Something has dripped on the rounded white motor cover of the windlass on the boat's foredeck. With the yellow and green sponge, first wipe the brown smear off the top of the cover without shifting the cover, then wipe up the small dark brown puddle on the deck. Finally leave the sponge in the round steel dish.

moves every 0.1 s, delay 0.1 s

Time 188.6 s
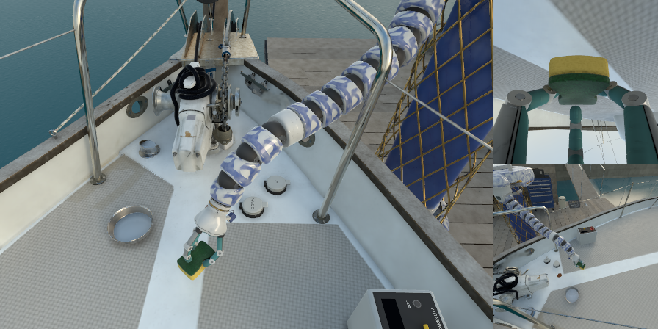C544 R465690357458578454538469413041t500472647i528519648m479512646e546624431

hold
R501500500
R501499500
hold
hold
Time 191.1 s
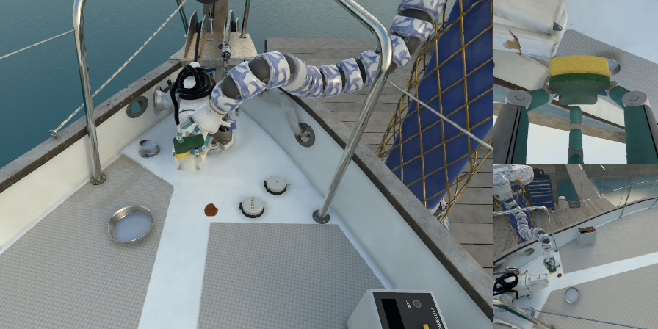C544 R453653438438578501483488402042t500472647i528520648m479512646e544623475

R492484557503507501500
R491485558502507501500
R491486558502506500500
R491487558502506500500
R493498552
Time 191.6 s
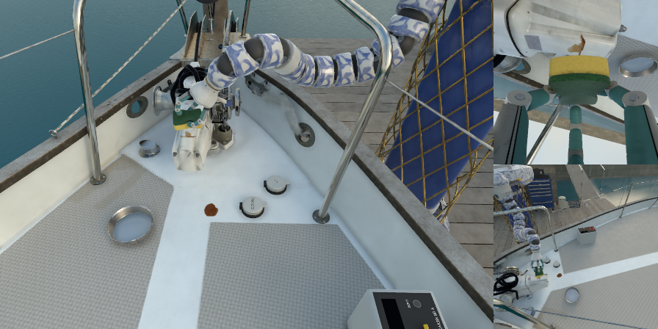C544 R448646467438578511472491404042t500472647i528520648m479512646e540620496

R495514543501503501500
R497526529
R499529516
R500525506
R501520503
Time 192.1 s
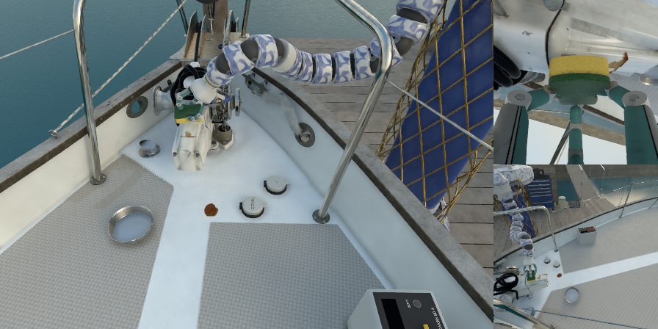C544 R446656480438577513470492405042t500472647i528520648m479512646e541626506

R502513501
hold
hold
R501499500
hold
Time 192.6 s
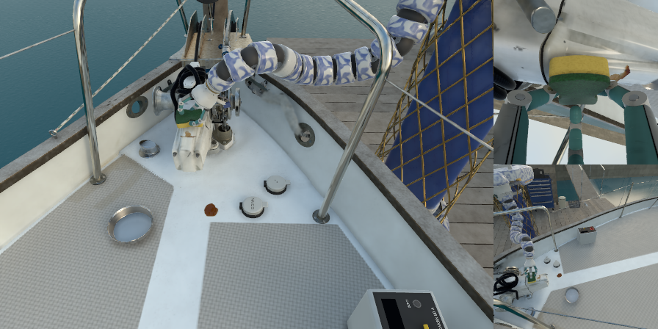C544 R446660480438577513470492405042t500472647i528520648m479512646e542628506

hold
R501500495
R501502488
R501504482
R501505480
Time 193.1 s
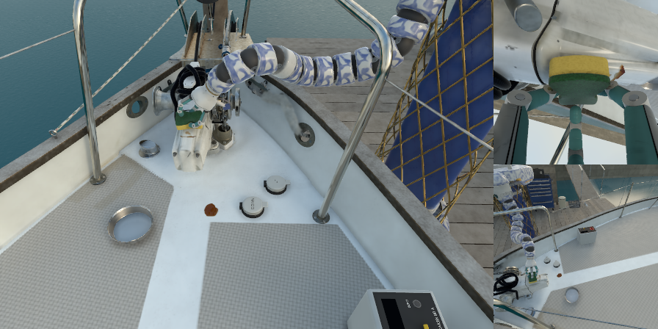C544 R446661478438577513470492405042t500472647i528520648m479512646e542628504

R501506479
R501505480
R502505478
R502505478
R501505478
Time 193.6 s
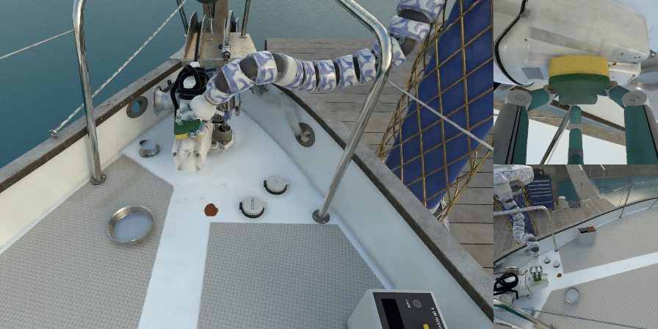C544 R446664468438577513470492405042t500472647i528520648m479512646e542630496

R501505479
R501505479
R501506479
R497505480500501499500
R493504482500501497500
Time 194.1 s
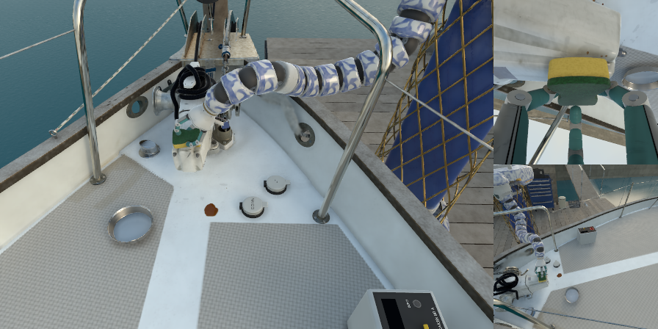C544 R446667459438577513470492405042t500472647i528520648m479512646e543630486

R487504488500502494500t500504499
R483503494500502492500
R482502502500502492500
R486500509500502493500
R491497516
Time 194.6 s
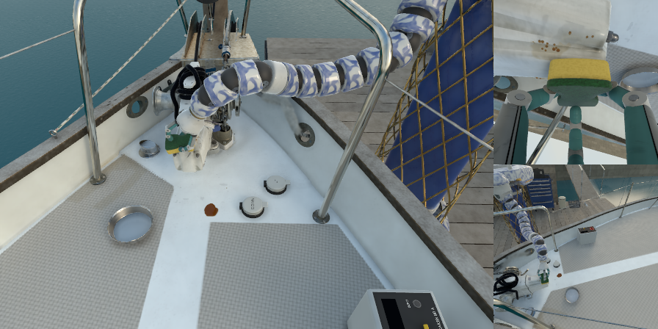C544 R439669456448584515466495406041t500472647i527520647m479512646e536620471

R496495520
R499493522
R501493523
R503493523
R506493522501499502500
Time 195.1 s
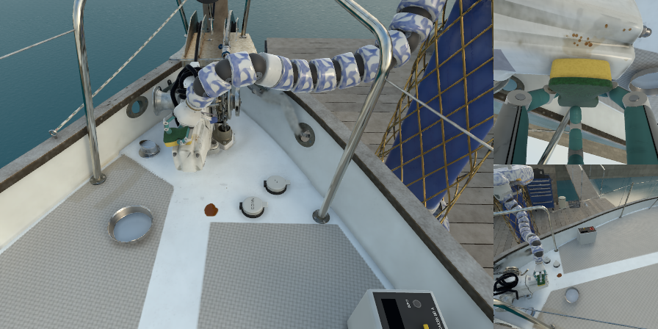C544 R438667465449585515465496406042t500472647i527521647m479512646e534619479

R513493515501498505500
R519495510500498508500
R523497504500498510500
R525500502500497510500
R526502499500497510500
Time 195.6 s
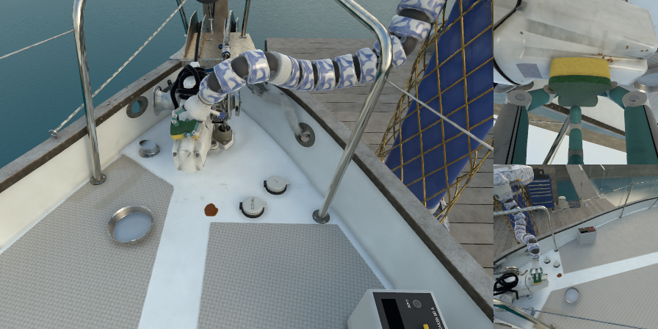C544 R445665469439578514469493405042t500472648i527521648m479512646e542628494

R525503499500497510500
R524505497500497509500
R521506494500497508500
R516507487500498506500
R510507481
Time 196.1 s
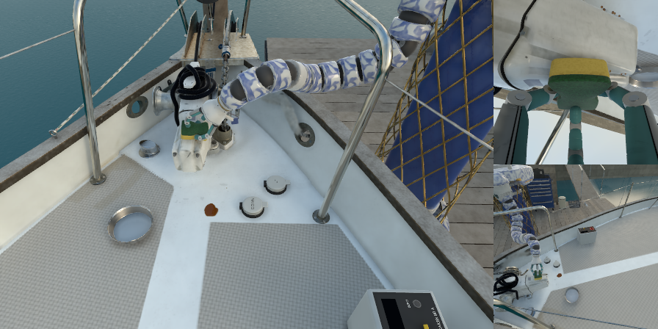C544 R454667467429569512474489404042t500472647i527521647m479512646e551637502

R504506478
R502506477m500501500
R501506477
R501505477
R501504482
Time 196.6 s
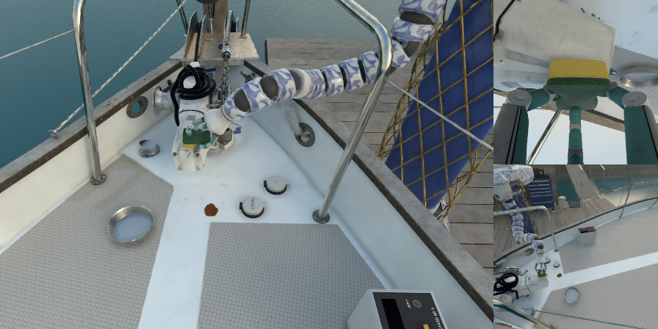C544 R455669459428568512474489404041t500472647i527520647m478512646e552639495

R501503489
hold
hold
hold
R501491495
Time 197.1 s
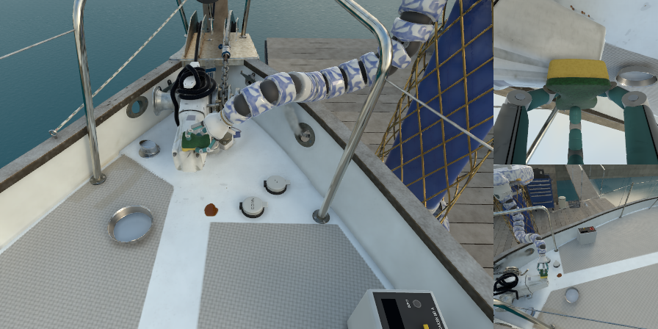C544 R455670455428568512474489404041t500472648i527520647m479512646e552639491

R500482489499500500500
R497483474497501499500
R496492460494503497500
R496505449493504495500
R498514445493504495500
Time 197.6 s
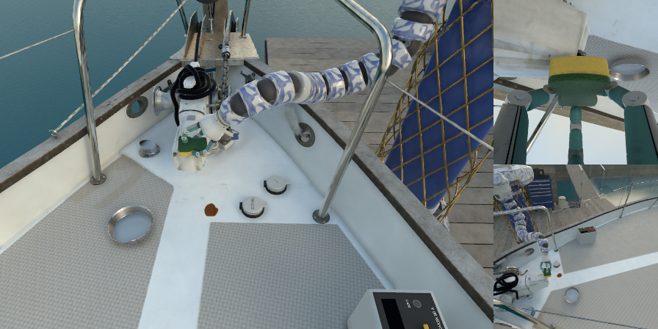C544 R453666442431572510471484406042t500471648i528520648m479512646e550634478

R501524448494504495500
R504528448493504495500
R506533451493504495500
R509534453493504496500
R515536456493504496500
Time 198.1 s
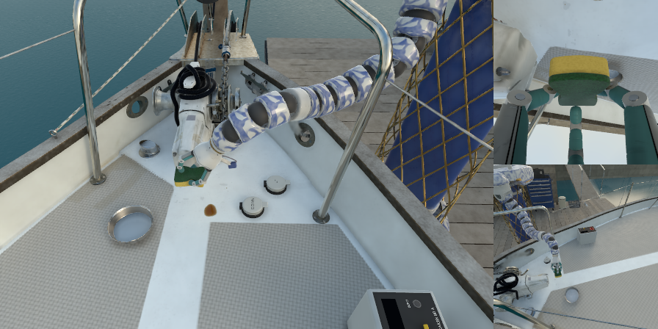C544 R454680419438578506463478410042t500471648i528520648m479512646e551633454

R519537460494504496500
R526537466494504495500
R529533474494503496500
R530527485496502497500
R527519492497501498500
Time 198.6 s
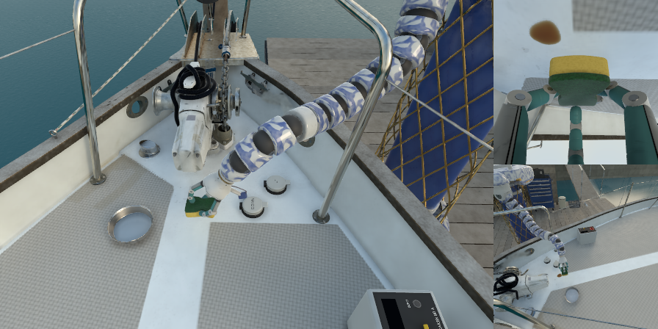C544 R465697405443582503456472414042t500471648i528520648m479512646e557637445

R517509497
R508502499
hold
hold
hold
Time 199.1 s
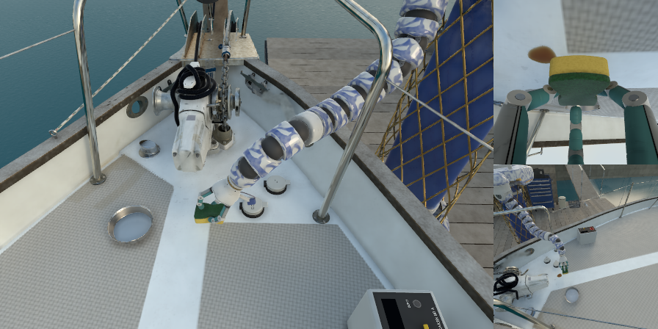C544 R469699404444583501456471415042t500471648i528520648m479512646e559641446

hold
hold
R500499501
hold
hold
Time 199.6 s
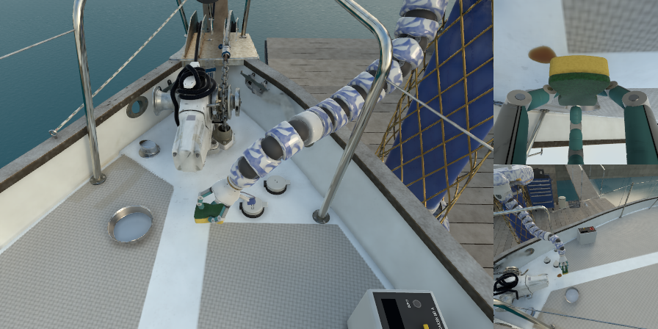C544 R469699404444583502456471415042t500471648i528520648m479512646e559640446

hold
R501509500
R501519500
R501529499
R502531499
